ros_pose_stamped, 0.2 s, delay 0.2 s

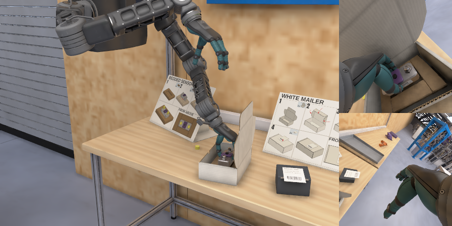R 637 -151 526, 0 0 -100, 100 0 0, 96, tips 15 -12 123, 21 106 124, 4 106 125, -13 107 122. L 523 144 70, -1 0 -100, -96 -28 1, 44, tips 15 -17 125, 21 -76 125, 4 -76 125, -13 -76 122. Base. Camera 1344 -1138 758, -63 71 -31, 75 66 -2
right_pose: {position: {x: 0.6373, y: -0.1506, z: 0.5261}, orientation: {x: -0.707, y: -0.707, z: 0.000, w: 0.000}}
right_gripper: {position: 0.0960}
right_thumb: {thumb_x: 0.0149, thumb_y: -0.0120, thumb_z: 0.1231}
right_index: {index_x: 0.0211, index_y: 0.1056, index_z: 0.1242}
right_middle: {middle_x: 0.0039, middle_y: 0.1063, middle_z: 0.1253}
right_ring: {ring_x: -0.0126, ring_y: 0.1067, ring_z: 0.1216}
left_pose: {position: {x: 0.5229, y: 0.1442, z: 0.0698}, orientation: {x: 0.800, y: -0.599, z: -0.002, w: 0.003}}
left_gripper: {position: 0.0444}
left_thumb: {thumb_x: 0.0155, thumb_y: -0.0167, thumb_z: 0.1246}
left_index: {index_x: 0.0210, index_y: -0.0760, index_z: 0.1253}
left_middle: {middle_x: 0.0043, middle_y: -0.0761, middle_z: 0.1249}
left_ring: {ring_x: -0.0128, ring_y: -0.0763, ring_z: 0.1215}
base: {forward: 0.0000, left: 0.0000, turn_left: 0.000}

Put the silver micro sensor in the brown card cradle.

right_pose: {position: {x: 0.6376, y: -0.1504, z: 0.5263}, orientation: {x: -0.707, y: -0.707, z: 0.000, w: 0.000}}
left_pose: {position: {x: 0.5215, y: 0.1420, z: 0.0635}, orientation: {x: 0.798, y: -0.603, z: 0.003, w: 0.010}}
left_gripper: {position: 0.0299}
left_thumb: {thumb_x: 0.0158, thumb_y: -0.0391, thumb_z: 0.1196}
left_index: {index_x: 0.0204, index_y: -0.0639, index_z: 0.1226}
left_middle: {middle_x: 0.0043, middle_y: -0.0684, middle_z: 0.1230}
left_ring: {ring_x: -0.0125, ring_y: -0.0732, ring_z: 0.1208}
